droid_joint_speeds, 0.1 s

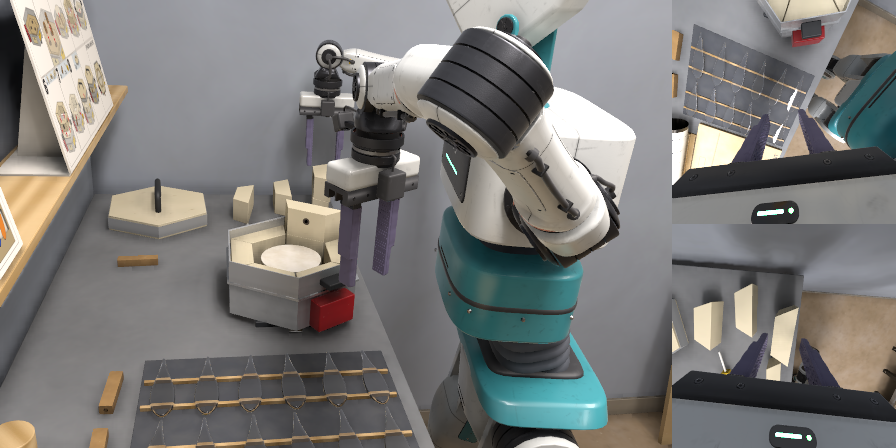R joints 111 93 -102 92 -91 100 -96, 350 -575 1003, 0 0 -100, -99 -10 0, 59. L joints 138 41 -111 134 -55 77 32, 278 140 1077, 0 0 -100, -77 -64 0, 53. Torso joints 391. Base. Camera 342 937 1493, -2 -92 -40, -100 -1 7

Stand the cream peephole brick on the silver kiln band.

[-0.21, 0.04, -0.12, 0.01, -0.01, -0.34, -0.02, 0.54, 0.00, 0.00, 0.00, 0.00, 0.00, 0.00, 0.00, 0.59, 0.000, 0.000, 0.000, 0.00]
